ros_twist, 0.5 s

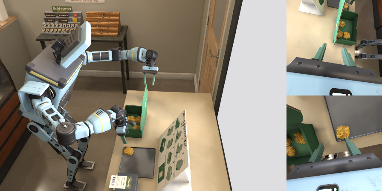R 567 -228 102, 17 3 -99, 5 -100 -2, 70. L 641 202 223, 0 -65 -76, -100 -1 0, 50. Base. Camera 894 -1257 1259, -16 77 -61, 98 18 -2

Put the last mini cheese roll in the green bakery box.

right_twist: {linear: {x: 0.029, y: -0.076, z: -0.056}, angular: {x: 0.00, y: 0.00, z: 0.00}}
right_gripper: {position: 0.070}
left_twist: {linear: {x: 0.000, y: 0.000, z: 0.000}, angular: {x: 0.00, y: 0.00, z: 0.00}}
left_gripper: {position: 0.050}
cmd_vel: {linear: {x: 0.000, y: 0.000}, angular: {z: 0.000}}
